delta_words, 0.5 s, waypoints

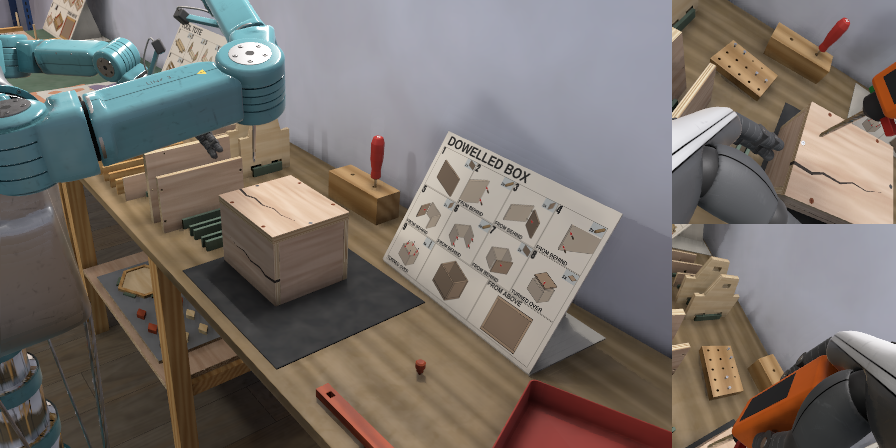R -154 381 1242, 0 100 0, 46 0 89, 36, tips 15 22 124, 20 72 125, 5 73 125. L -260 480 1221, 57 44 -69, -37 -61 -70, 96, tips 15 12 123, 21 -106 124, 4 -106 125. Base. Camera 739, 1 48 88, 100 -1 0

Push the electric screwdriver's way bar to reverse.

R left 1 down 3 away 1 cw 4 close 15t504536487i500474492m499487496 L right 5 up 40 away 33 tipaway 13 ccw 3 tipright 15 close 1t500500501i500500500m500500500 B500500500
